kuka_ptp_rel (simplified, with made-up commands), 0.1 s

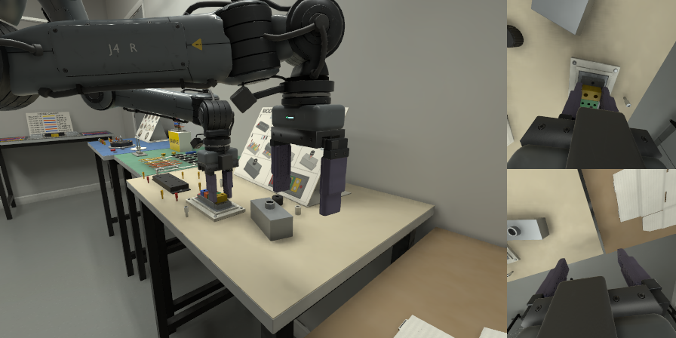R joints -21 -8 24 123 6 -101 -23, 268 -369 155, 0 0 -100, -14 -99 0, 94. L joints 11 0 -45 77 -56 -80 11, 319 -39 47, 0 0 -100, -100 -1 0, 35. Torso joints 670. Base. Camera 2 -600 280, 59 77 -25, 79 -61 -2

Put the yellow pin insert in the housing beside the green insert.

L: PTP_REL {A1 0.34, A2 0.14, A3 -0.52, A4 -0.45, A5 0.50, A6 0.49, A7 -0.05}
L: GRIP(45.2)
